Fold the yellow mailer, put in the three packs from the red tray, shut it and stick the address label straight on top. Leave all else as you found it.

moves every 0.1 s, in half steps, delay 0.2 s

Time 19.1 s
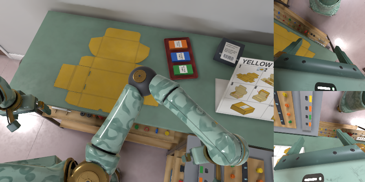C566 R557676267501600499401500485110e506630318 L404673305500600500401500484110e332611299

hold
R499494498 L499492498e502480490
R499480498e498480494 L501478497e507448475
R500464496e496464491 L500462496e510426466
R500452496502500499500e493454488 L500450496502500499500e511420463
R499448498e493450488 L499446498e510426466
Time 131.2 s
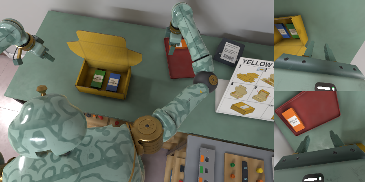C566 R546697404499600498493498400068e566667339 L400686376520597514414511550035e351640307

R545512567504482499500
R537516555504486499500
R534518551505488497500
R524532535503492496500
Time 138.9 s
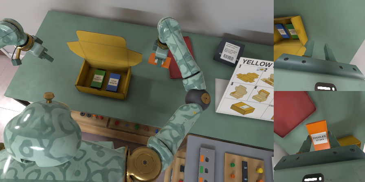C566 R528694378500600499472499404053e556667317 L399686375520597514414511550035e335640319

R472498524500492500500 L473500487500492500500 B498507480
R474498522502492500500 L477498487500492500500 B499507481
R476500520502494500500 L477500489500492500500 B499506483
R478500520500494500500 L479500491500494500500e486496487 B499506484
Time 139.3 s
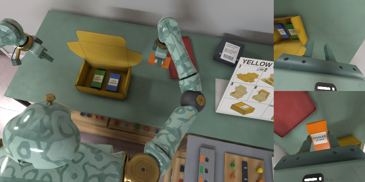C566 R528694378500600499472499404053e552667315 L399686375520597514414511550035e333641321

R479498516501494502500 L481498491500494500500e486496485 B499505485
R479498514502494499500 L481498491500494500500e488496487 B499505486
R483500513502496499500 L483498492499496502500e488500489 B499505488
R485498513500496500500 L485498492498496501500 B499504489
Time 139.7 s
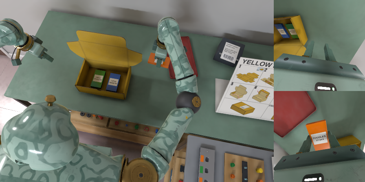C566 R528694378499600499472499404053e548667314 L399686376520597514414511549035e331641323

R488500510500496500500 L489500493500496500500 B499503491
R490498508 L492498494 B500502493
R491498505500498500500 L492498496500498500500 B500502494
R493498504 L495500498 B499502496
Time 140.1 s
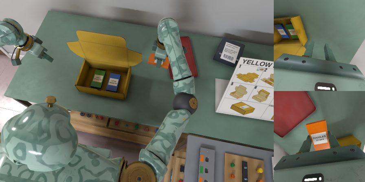C566 R528694378500600499472499404053e545667313 L399686375520597514414511550035e331641324

B500501498
L499498496
R503500501
hold
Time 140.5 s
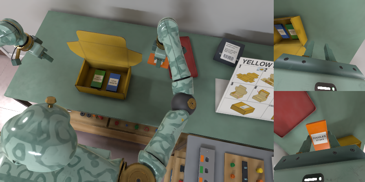C566 R528693378500600499472499404053e544666313 L399686376520597514414511550035e330641325

hold
hold
R499498498
hold
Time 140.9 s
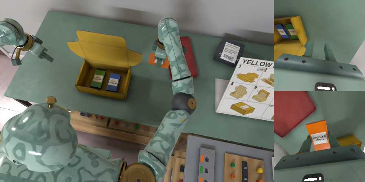C566 R528694378500600499472499404053e544666313 L399686376520597513414511550035e330641325

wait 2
R500500500 L499500498
Re496500499 Le500496500
R499500498e492498496 L500500500e501490497
R499500496e489496493 Le501486497
R499502498e485494495 Le501484497
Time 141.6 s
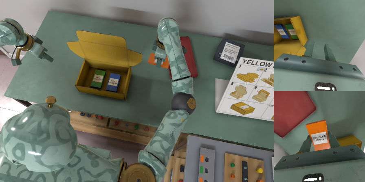C566 R528694379500600499472499404053e543666313 L399686376520597513414511550035e331640325

Re483492493 L499502498e502482495
Re482490491 Le502478495
R499502498e480486490 Le502476495
Re479484488 Le504476494
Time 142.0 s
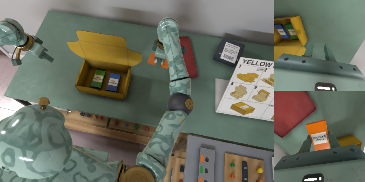C566 R528694379500600499472499404053e540664311 L399686376520597513414511550035e331636324

Re479480488 Le504474494
R501500497e482478490 Le504474494
Re482476490 Le505476496
Re482474490 L502498499e505476496
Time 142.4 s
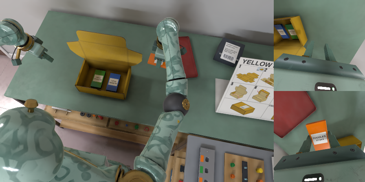C566 R528694378499600499472499404053e535659309 L399686376520597513414511550035e332630322

Re482470491 Le505476496
Re484470491 L499498498e504478494
Re487474492 Le502480495
R499496498502500499500e489478493 L499496498e503484497
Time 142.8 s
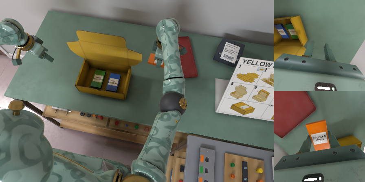C566 R528694378499600499472498404053e531653307 L399686376520597513414511550035e333625322

Re494484496 Le501490497
hold
hold
hold
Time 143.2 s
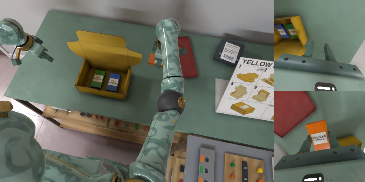C566 R528694378500600499472499404053e529649306 L399686375520597513414511550035e334622321

hold
hold
hold
R489500481500516500500
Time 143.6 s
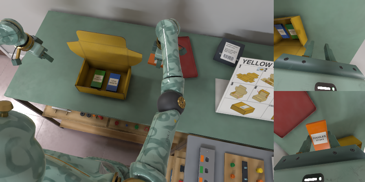C566 R528694378500600499472499404053e529649306 L399686375520597513414511550035e334623321

R479500463499530498500
R475502454497534499500
R475502454498534501500
R473502454498536501500
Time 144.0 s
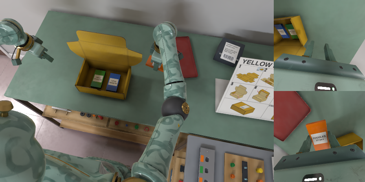C566 R524694372501600500455500411053e535656302 L399686375520597513414511550035e334623321

R473502454496536501500
R473502454496534501500
R473504454498534501500
R471504459498536501500
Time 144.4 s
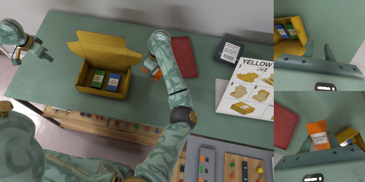C566 R519695363500600500433500426053e542659296 L399686376520597513414511550035e334623321

R467502465498536501500
R457502475497534499500
R452500483497534499500
R444500496498536501500
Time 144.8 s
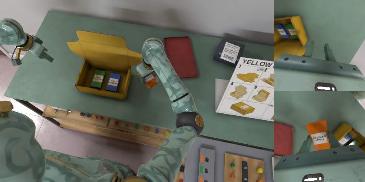C566 R511697355501600500416501446053e546659293 L399686375520597513414511550035e334622321

R437502507498536501500e466498523
R431500516498534501500
R428500517500534500500
R428500519500534500500
